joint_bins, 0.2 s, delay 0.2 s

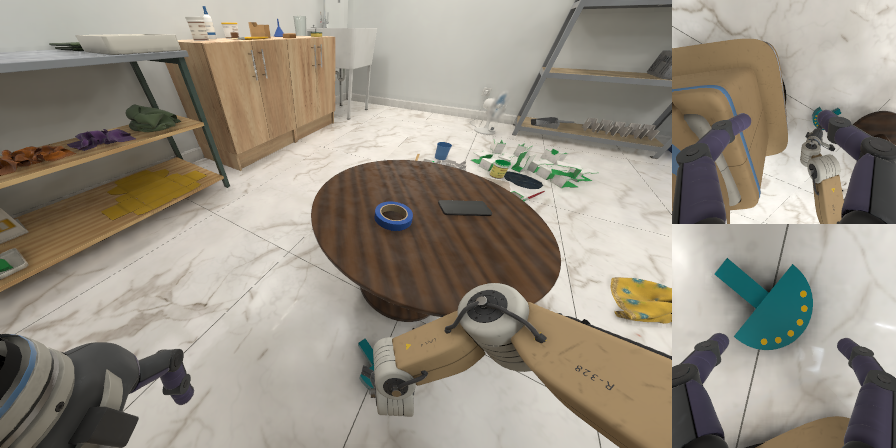R joints 84 3 -130 77 -52 -44 -72, 403 -179 114, 33 -19 -93, -47 -88 2, 108, tips 0 -63 146, 0 62 147. L joints 151 20 -71 144 -75 43 41, 270 147 577, 0 0 -100, 100 -9 0, 65, tips 0 41 146, 0 -41 146. Torso joints 5. Base. Head -7 41. Camera 232 -10 867, 75 -9 -66, -12 -99 0

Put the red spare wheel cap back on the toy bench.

126 129 131 126 129 127 123 218 128 128 128 128 128 128 128 128 128 128 128 128 128 133 128 128 128 128 128 128 128 128 128 128 128 128
